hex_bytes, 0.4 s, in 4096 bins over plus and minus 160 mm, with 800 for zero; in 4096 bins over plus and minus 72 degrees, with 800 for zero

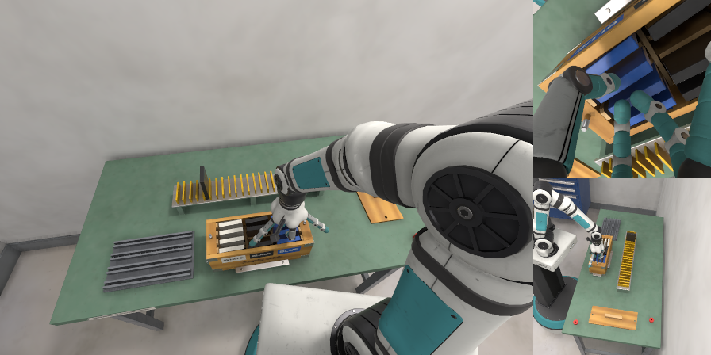R 64 682 336, 1 100 -1, -18 1 98, 17, tips 0 -17 146, 113 -37 129, 10 13 147, -9 13 146, -113 -37 129. Base. Camera 826, 0 79 62, 100 0 0

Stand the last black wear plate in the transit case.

9A098964F7F98076B7D308007C180080080080082182F7FA7CE83F800800800800800800800
